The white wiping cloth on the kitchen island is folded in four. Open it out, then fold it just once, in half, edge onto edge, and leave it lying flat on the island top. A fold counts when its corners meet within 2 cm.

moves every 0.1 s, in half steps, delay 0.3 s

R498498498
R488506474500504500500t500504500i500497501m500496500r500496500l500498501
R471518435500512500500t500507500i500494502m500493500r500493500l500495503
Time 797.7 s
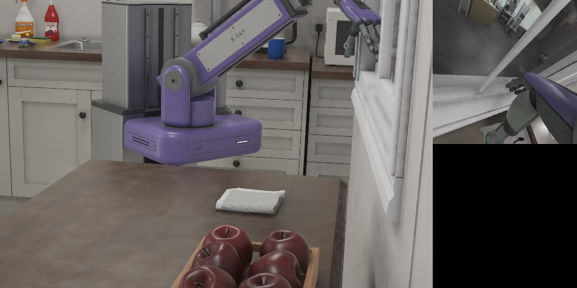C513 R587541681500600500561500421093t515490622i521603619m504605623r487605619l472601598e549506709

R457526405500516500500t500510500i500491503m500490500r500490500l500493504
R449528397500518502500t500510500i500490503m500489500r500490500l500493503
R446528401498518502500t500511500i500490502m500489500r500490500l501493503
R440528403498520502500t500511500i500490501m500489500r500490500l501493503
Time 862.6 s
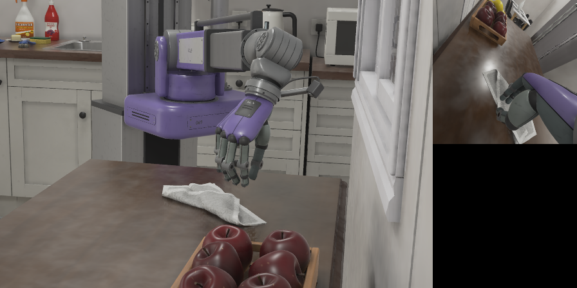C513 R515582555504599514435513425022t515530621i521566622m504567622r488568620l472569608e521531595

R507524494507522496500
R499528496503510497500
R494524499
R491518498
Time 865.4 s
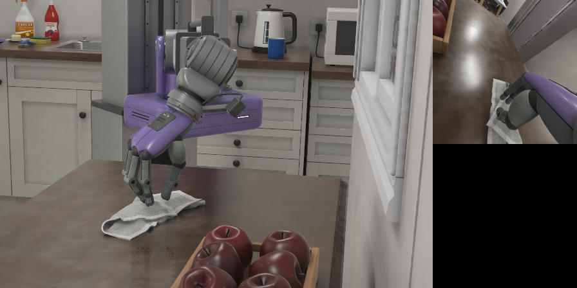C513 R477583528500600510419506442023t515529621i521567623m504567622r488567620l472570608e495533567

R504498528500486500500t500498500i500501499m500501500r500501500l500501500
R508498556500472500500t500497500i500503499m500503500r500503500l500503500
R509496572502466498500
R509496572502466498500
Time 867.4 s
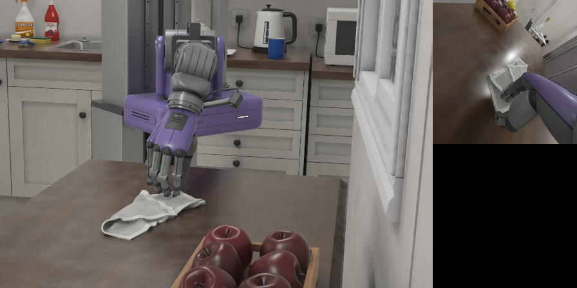C513 R483590567496599512470510405030t515525622i521570623m504570622r488571620l472573608e488539613

R511502553
R510500555i500499499
R512500555
R511500553
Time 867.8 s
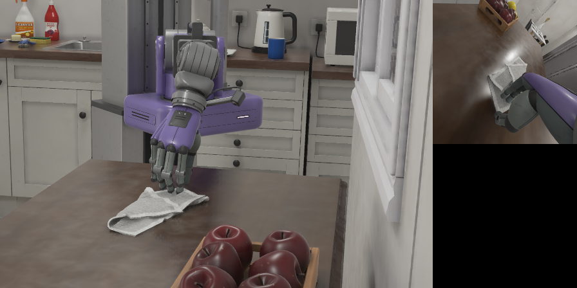C513 R485590575496599511470510405030t515525622i521571623m504570622r488571620l472573608e489539621

R511500553
R511500551
R509500543i500499500
R507498531i500499501
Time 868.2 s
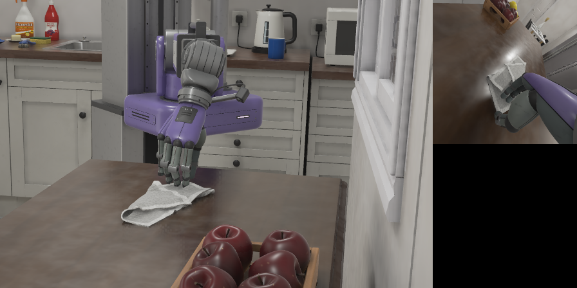C513 R487590585496599511470510405030t515525622i521570622m504570622r488571620l472573608e491540632

R503492516
R500482502
R494466483500494500500
R490458461498486500500
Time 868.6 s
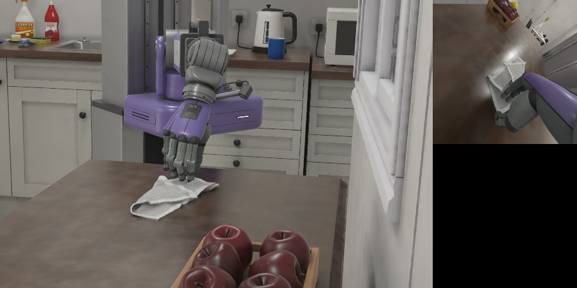C513 R488590592496599511470510405030t515525622i521570623m504570622r488571620l472573608e492539639

R482466438496478501500
R480482425494472499500
R478494419494468499500
R476496417494468499500
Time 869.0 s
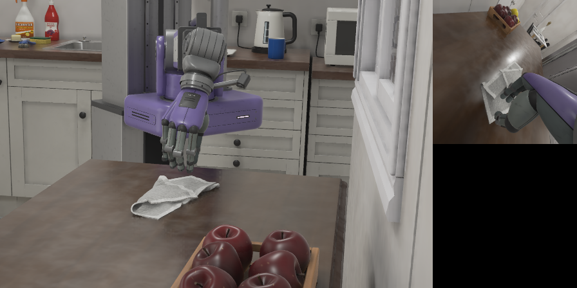C513 R486583583495599510481508402030t515525622i521569623m504570622r488571620l472573608e490534632

R476498417494468501500
R478498417494468501500
R478498417494466499500
R479498423494468499500
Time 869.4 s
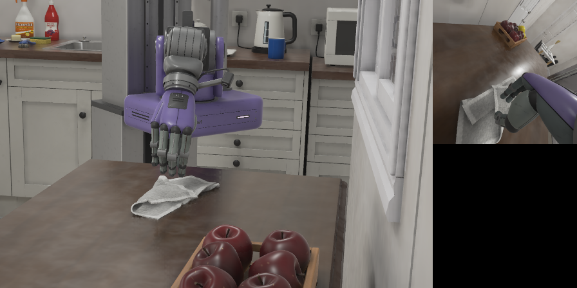C513 R482582568493600505501505400030t515525622i521569623m504570622r488571620l472573608e481533618

R485498450494480499500
hold
hold
hold
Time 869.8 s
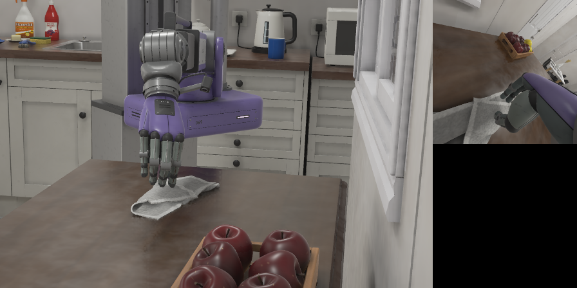C513 R478582552493600501521502402030t515525622i521569623m504570622r488571620l472573608e474534603

hold
R505500505500488500500
R510502510502474502500
R513504512502466502500
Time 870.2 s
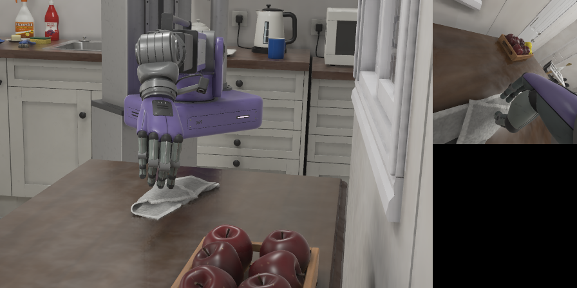C513 R478582552493600500521501402030t515525622i521569623m504570622r488571620l472573608e474534604

R513504512502464502500
R513504512502466500500
R513506512502466500500
R512508510502466500500
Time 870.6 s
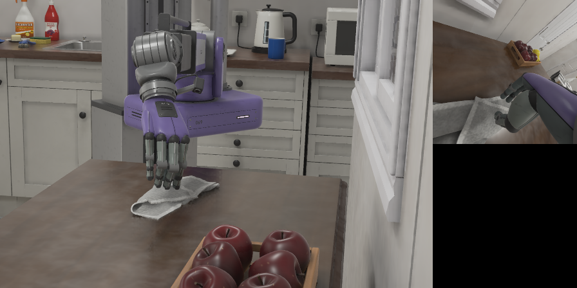C513 R481583554491600499544503410030t515525622i521569623m504570622r488571620l472573608e471534603

R510510508502468502500
R505514505504470501500
R500514502502474500500
R498514500502484500500
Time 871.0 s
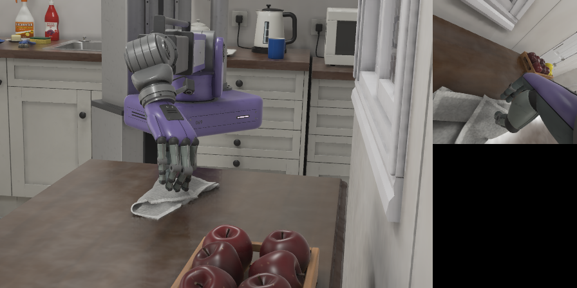C513 R483585556491600499562504422030t515525622i521569623m504570622r488571620l472573608e469535601

R498514502
R500510502500500500500
R500506502
hold
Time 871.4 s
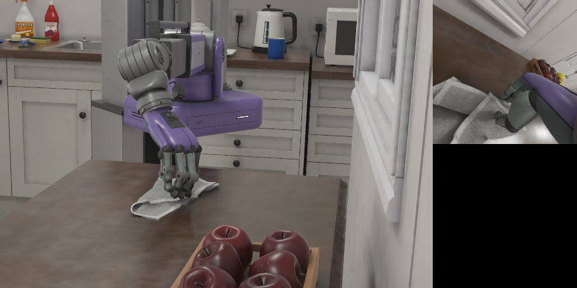C513 R483589556491600499571506430030t515525622i521569623m504570622r488571620l472573608e467538598

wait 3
Ri500501500
hold
hold
Rt500499501
hold
R500500500t500503500i500494499m500498500r500496500
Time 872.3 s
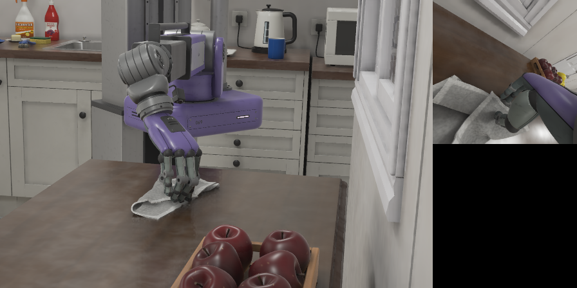C513 R483589556491600499571506430031t515525622i521570623m504570622r488571620l472573608e467539598

R500500500502500502500t500506500i500493500m500496501r500494500l501498500
R500500500503500503500t500506500r500494500
R500500502t500505500i500496500m500495500r500494500l500498500
Rt500505500i500495499m500494500r500494500l500498500
Rt500505500i500495499m500494500r500494500l500497500
Rt500505500m500495500r500494500
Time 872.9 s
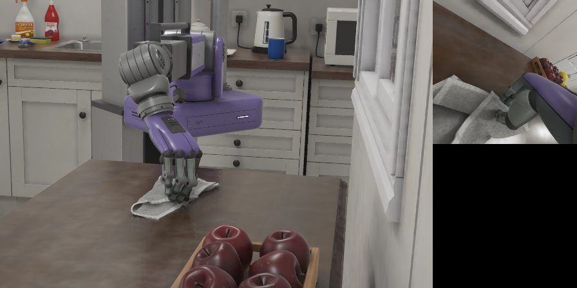C513 R483590556490599500571508430019t515531622i521563623m504566623r488564620l473570608e468539598

Rt500505500i500499500m500494500r500494500l500498500
Rt500506499m500494500r500494500l500497500
Rt500506499i500499500m500494500r500494500
Rt500506499i500496499m500494499r500494500l500495500
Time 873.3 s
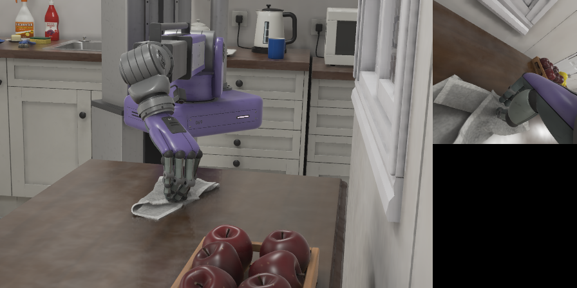C513 R483590556490599500571508430007t515536623i521559622m504557623r488555620l473567608e468539598

Ri500496499m500494500l500493500
R500498500t500505500i500496499m500494500l500493500
R500494500t500506499l500493499
R498490500t500505499i500496499l500494499
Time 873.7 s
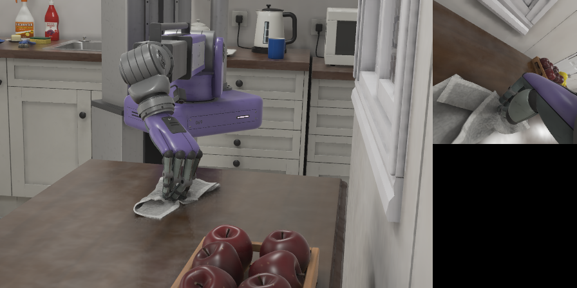C513 R483590556490599500571508430000t515539623i521556621m503552624r488548620l472560608e468539598

R495486503t500502499i500496499m501496498
R491482504i500496499l500499500
R490480502i500496498l500498500
R490478502i500496499l500496499
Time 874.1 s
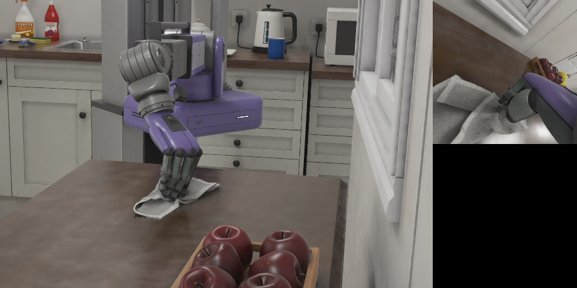C513 R483588556490599500571508430000t515539624i521554621m503551625r488548620l472554607e468537598

R492478502i500497499
R493482504i500499500
Ri500497499
Rt501514494i499495498m500495497
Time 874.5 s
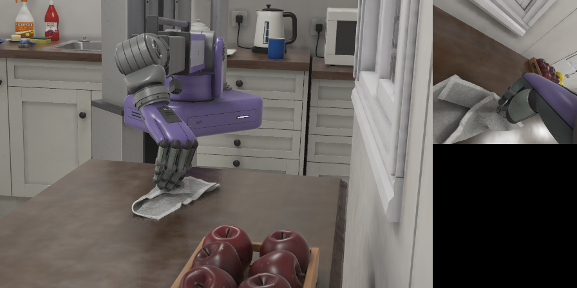C513 R481584556490599500571508430000t515538624i521552620m504550624r488548620l472550606e466534598

Rt503525489i499490496m501492496
Rt505534481i498485493m501489494
Rt504533482
hold
hold
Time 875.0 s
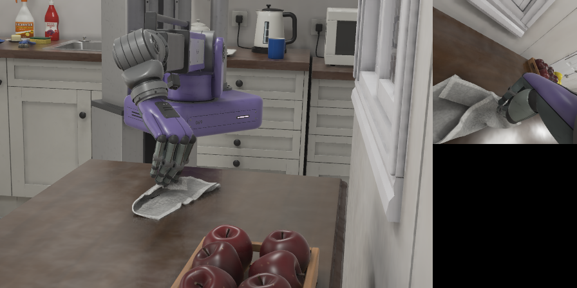C513 R480583556490599500571508430000t516540623i522552620m505549624r488548620l472550606e466533598

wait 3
R486490503500494498500
R471484506497486497500
R455480510497478495500
R445482512497474495500
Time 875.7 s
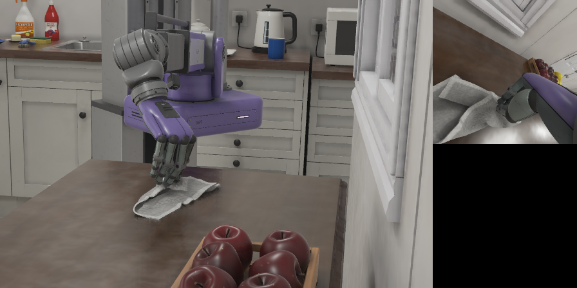C513 R480583556490599500571507430000t517540623i523552620m508550624r488548620l472550606e465533598

R439490511497474497500
R437502512498476500500
R439512511500478500500
R441520511502480500500
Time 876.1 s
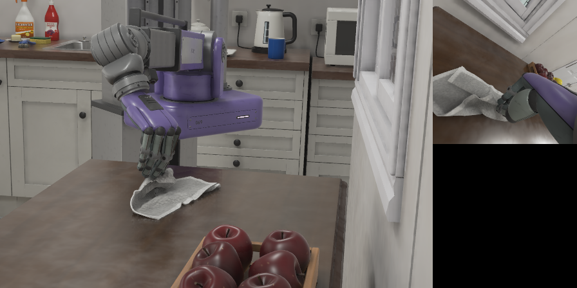C513 R469580558494600496583503444000t517540623i523552620m508550624r488548620l472550606e452531597

R445528510502480500500
R449530509500482502500
R459526507500486500500
R471518506500490500500
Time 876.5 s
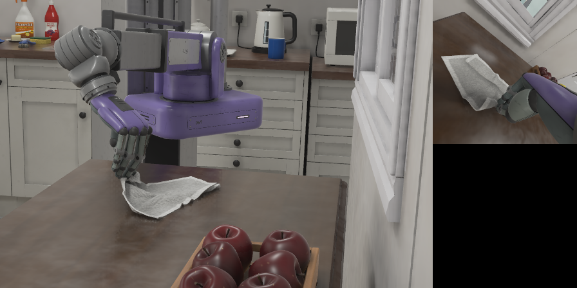C513 R458583560494600495589503455000t517541623i523549619m508550624r488548620l472550606e440535595

R484510503500494500500
hold
hold
hold
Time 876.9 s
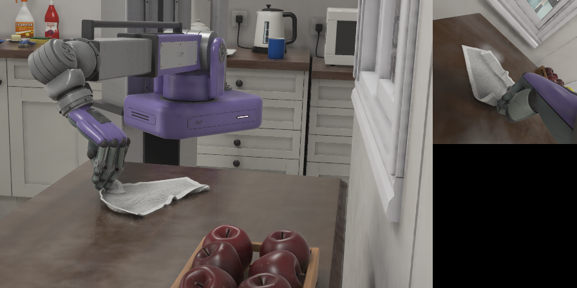C513 R450588561495600495593503464000t517541623i523549619m508550624r488548620l472550606e433538594

Rt502528484i497489495m497490494r500501500l500501501
Rt500514492i498498499m496498497r500506500l498506502
Rt498497498i499509503m497509499r500512500l500512502
Rt498490500i497514503m499510499r500514500l500514501
Rt498488501m500513500r500509500l501509500
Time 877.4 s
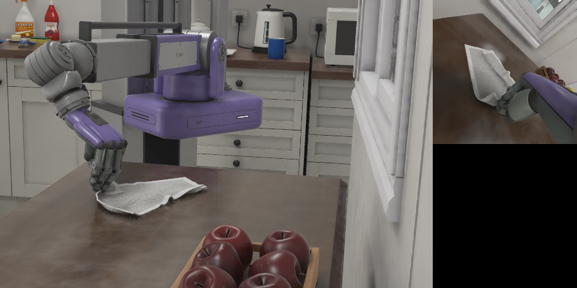C513 R450588561495600495593503464000t517542622i524549620m505551623r488550620l471552607e433538594

Rt499492501i499506501m500507500r500505500l501504500
Rt500497500m500502500
hold
R497500503500502502500
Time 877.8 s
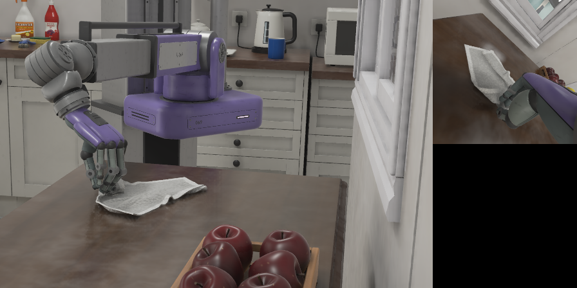C513 R450588561495600495593503464016t515532622i521563623m504564623r488563620l472565608e433538594

R489502505501508506500
R477504509504514509500
R468502511504518509500
R462500512504520507500
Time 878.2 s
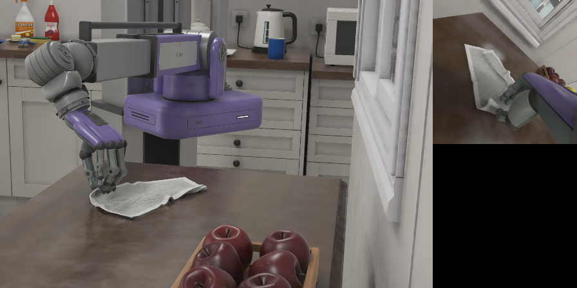C513 R448589561492600496592506461016t515532622i521563623m504563623r488564620l472565608e433538595

R460496513501520504500
R472476512498520500500
R492446512495520495500
R528436514494522493500
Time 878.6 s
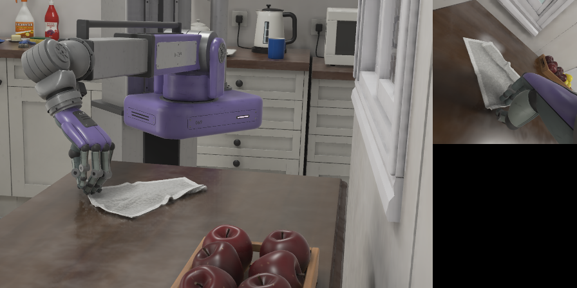C513 R441589564488599499586510450016t515532622i521563623m504563623r488564620l472565608e430538598

R563456519492522492500
R589484522492522492500
R597500522492522492500
R597510522492522492500
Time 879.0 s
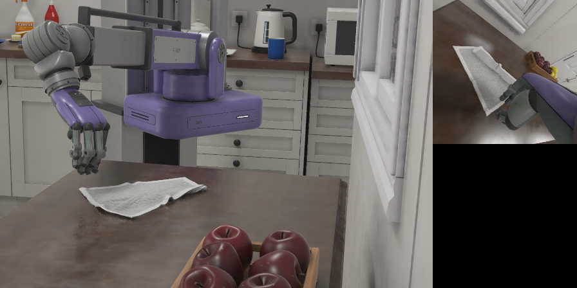C513 R446579566492600497578505437016t515532622i521563623m504563623r488564620l472565608e434531606

R597516524492522492500
R595520524492522492500
R593522525492522492500
R572520519492518493500
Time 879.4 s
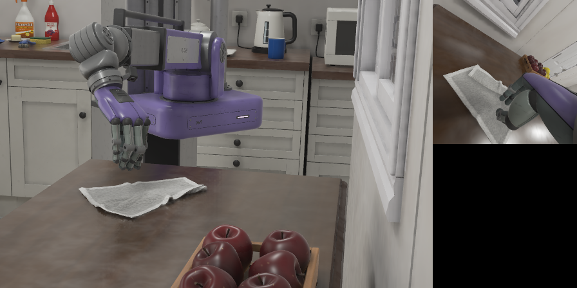C513 R465581570497600493567497426016t515532622i521563623m504563623r488564620l472565608e451534617

R537510512
hold
hold
hold
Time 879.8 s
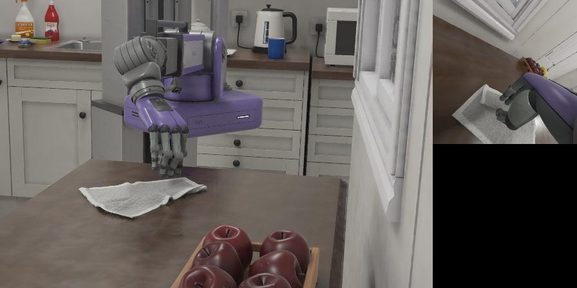C513 R480585574499599488557491419016t515532622i521563623m504563623r488564620l472565608e465539625

R500512502498500498500
R503524503495498497500
R501528504497498497500
R500522502
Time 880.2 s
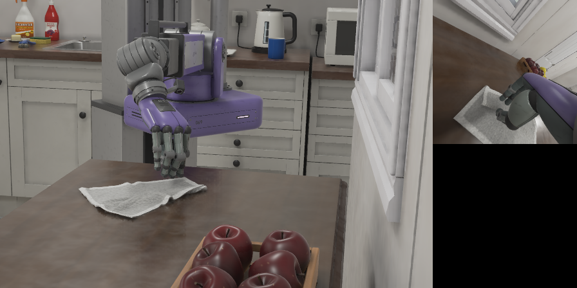C513 R480586574500599487557489419016t515532622i521563623m504563623r488564620l472565608e464540626

R500514500
R500508502
hold
Rt500501500i500501500r500499500l500499500
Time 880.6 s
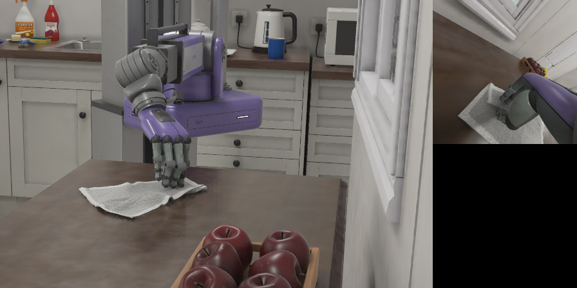C513 R480590574502599486558488419016t515532622i521563623m504563623r488564620l472565608e464544626

R500502500t501505499i500498500m500499500r500495500l500496500
Rt501510497i500495499m500498499l500496500
Rt502512496i500494499m500497499l500497500
Rt501507498r500498500l500498500
Rt500501500i500498499
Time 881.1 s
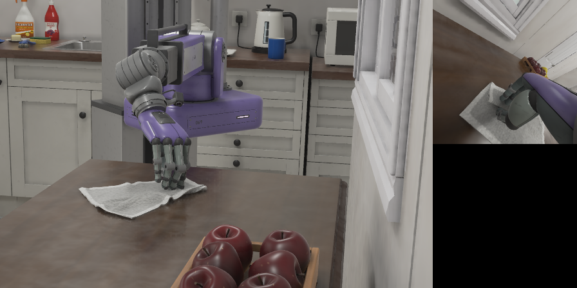C513 R480591574502599486558488419013t515535621i521563623m504562623r488561620l472563608e464545626

Rt500498502r500497500l500497500
Rt500497502i499500500m500500501r500498500l500498500
R502500498502500502500t499486504i500511501m499510503r499510503l499508500
R503500495505500503500t499466505i500528501m499525504r499531504l497527498
R505500495t499455502i501539498m500538502r500537501l499538492
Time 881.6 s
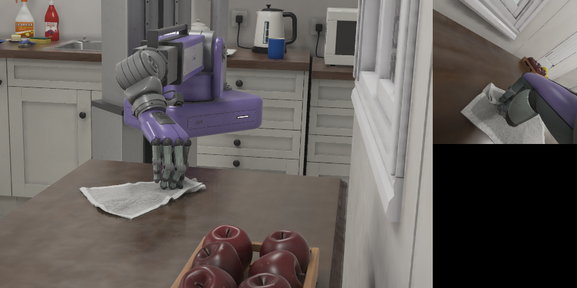C513 R480591574502599487558488419005t516540620i521559622m504560622r487557620l472559608e464545626

R505502495503500503500t500457500i500532496m500532500r501535496l501528492
R503508495503500503500t502457494i500519495m501524496r501520496l501516493
R503510493504500501500t503466491m500510497r500510497l501507496
R503508495502500502500t503477491i500502499
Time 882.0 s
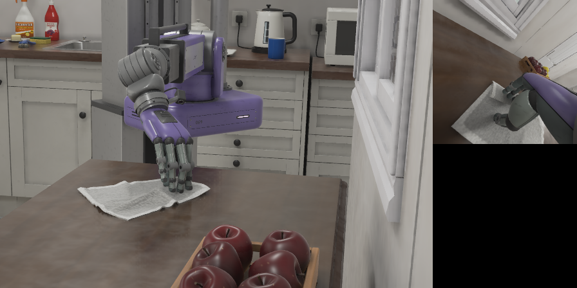C513 R481590573499599489558491419072t513509625i521596621m504596625r487595622l471594602e466543624

R505502495502500502500t502489495m500499500l501501500
R505498495502500502500t500504502
R505498495502500502500t499513506l500501500
R503498495502500502500t499514505
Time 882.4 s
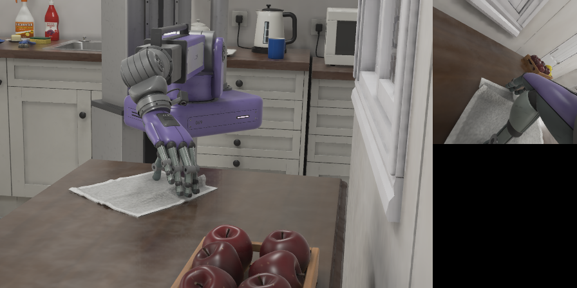C513 R482591572497600492558495419093t517474615i521603619m504605623r487605619l472601599e467543622

R503498495t499510503
R505500493502500502500t499507502
R505500495t500505501
R505500495
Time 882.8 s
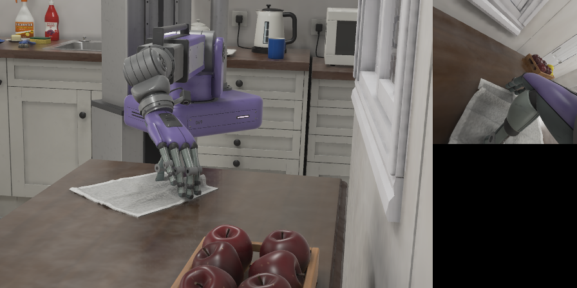C513 R483591571496600494558497419093t515488621i521603619m504605623r487605619l472602598e468542620

R505500495500500500500t501504501
R505500495
R503500495
R503500495
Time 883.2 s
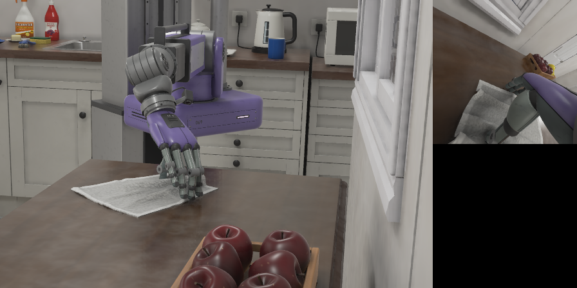C513 R484591570496600495558499419093t515491622i521603619m504605623r487605619l472602598e469542618

R503500495500500500500t500502501
R503500495
R503500495
R505500495
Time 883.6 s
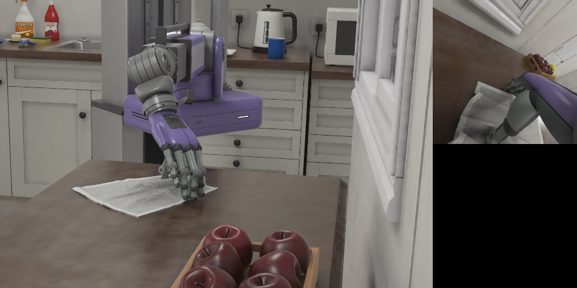C513 R484591569495600495558499419093t515491622i521603619m504605623r487605619l472602598e470542616

R505500495
R505500495t501502500
R503500495
R503500495
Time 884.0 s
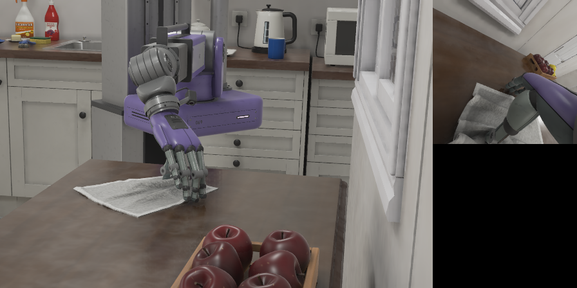C513 R485591568495600496558499419093t515490622i521603619m504605623r487605619l472602598e470542615

R505500495
R505500495
R503500495t500501501
R502500498
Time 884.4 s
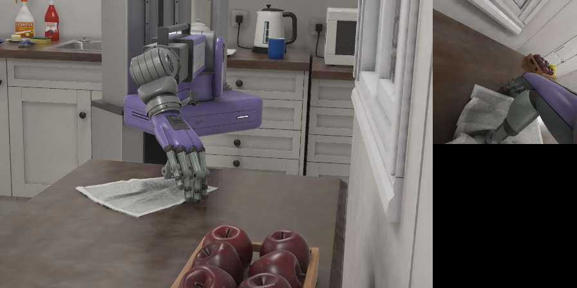C513 R486591566495600496558499419093t515491622i521603619m504605623r487605619l472602598e471542614

hold
hold
R500492502t500503500i500499501m500498500r500498500l500499501
R500482502500500500500t500506500i500496502m500494500r500494500l500496502
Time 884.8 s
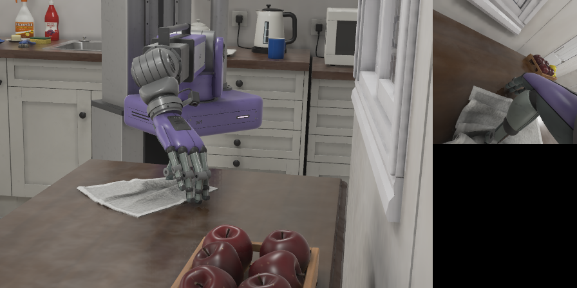C513 R486591566495600496558499419093t515490622i521603619m504605623r487605619l472602598e471542613

R500474502503496503500t500508499i500493502m500491500r500491500l500494503
R503470505506492507500t500509499i500491502m500490500r500490500l501493504
R503472512508490508500t500510500i500491502m500490500r500490500
R502476520510490508500t500510500m500495500r500495500l500495502
R502484526510490508500t500503500i500493501m500495500r500495500
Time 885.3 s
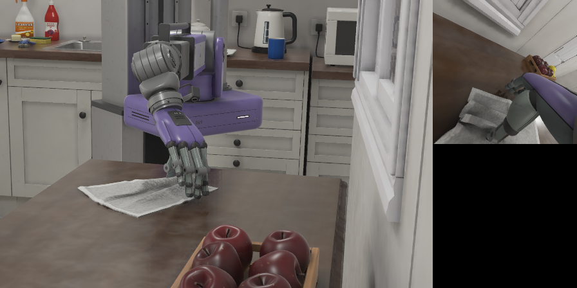C513 R486587566494600497560501420085t515497622i521598621m504597623r487597619l472597601e472538612

R502490528510490508500t500502500m500495500r500496500
R502492530510490508500t500501500m500496500
R503494532510490508500t500503500
R503496532510492508500t500502500i500497501m500499500l500497501
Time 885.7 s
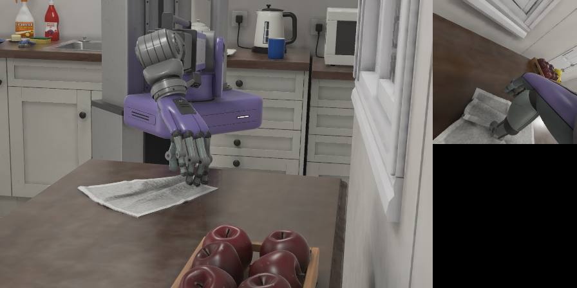C513 R487583570488599503565510425068t515506622i521588623m504589623r487589619l472591603e474533613

R504496530510492506500t500508500i500494501m500497500
R502498518t499500500i500501500m499500500l501496501
R500498508502496502500i500502500m500501500l501497501
hold
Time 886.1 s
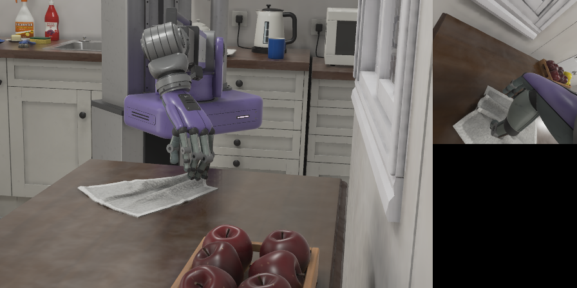C513 R487582577481598509569519430059t516510622i521584623m504585623r487587619l472589604e476531615

Rt500499500
hold
R500508500500502500500l500501500
R500522500
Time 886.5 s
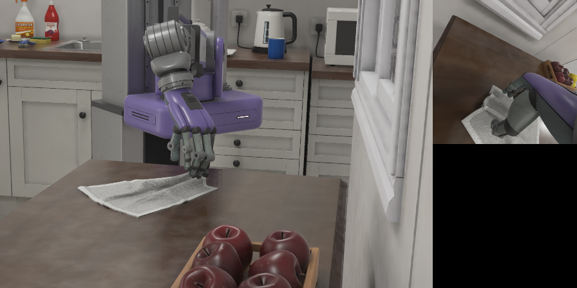C513 R487582578481598510570521432062t515509622i521586623m504586623r487587619l473586605e476531615

R498530502l500502500
R498526502
R500518502
R500512500
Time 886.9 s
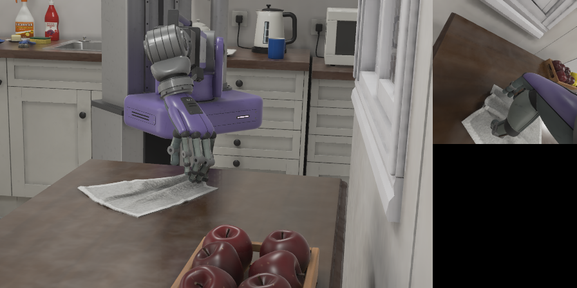C513 R487587578481598510570521431062t515509622i521586623m504586623r487587619l473587605e476534615

R502506498500502500500
R507502492500504500500
R513500485500506502500
R519500475500510502500i500502499
